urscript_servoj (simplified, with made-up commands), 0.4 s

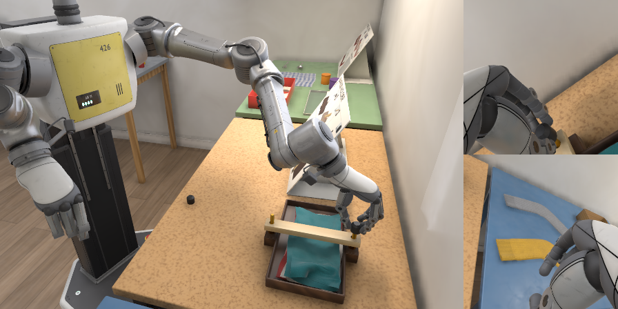R joints 66 94 -64 134 -122 68 -103, 485 -323 204, 3 -1 -100, 98 -17 3, 14, tips 16 30 122, 18 72 124, 7 47 80, -11 43 71. L joints 84 25 -99 58 56 -55 90, 874 113 98, 6 1 -100, -94 -33 -6, 16, tips 16 -34 134, 25 -65 136, 6 -66 135, -11 -60 131. Torso joints 720. Base. Camera 1002 -511 627, -53 68 -50, 80 60 -3
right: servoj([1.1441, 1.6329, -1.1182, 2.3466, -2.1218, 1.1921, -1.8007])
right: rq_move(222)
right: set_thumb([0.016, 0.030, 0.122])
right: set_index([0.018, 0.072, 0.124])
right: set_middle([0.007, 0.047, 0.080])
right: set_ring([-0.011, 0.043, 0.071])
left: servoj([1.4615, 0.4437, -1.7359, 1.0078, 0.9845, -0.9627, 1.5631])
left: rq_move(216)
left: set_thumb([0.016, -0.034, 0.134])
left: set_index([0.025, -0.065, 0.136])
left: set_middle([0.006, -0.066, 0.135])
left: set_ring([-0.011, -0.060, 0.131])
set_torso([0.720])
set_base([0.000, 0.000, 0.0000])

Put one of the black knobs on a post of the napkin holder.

right: servoj([1.1440, 1.6308, -1.1187, 2.3438, -2.1217, 1.1923, -1.8020])
right: set_thumb([0.017, 0.030, 0.122])
right: set_ring([-0.011, 0.044, 0.071])
left: servoj([1.4451, 0.4292, -1.7372, 0.9828, 0.9768, -0.9497, 1.5612])
left: rq_move(255)
left: set_thumb([0.016, -0.051, 0.129])
left: set_index([0.023, -0.052, 0.131])
left: set_middle([0.006, -0.061, 0.134])
left: set_ring([-0.011, -0.059, 0.131])
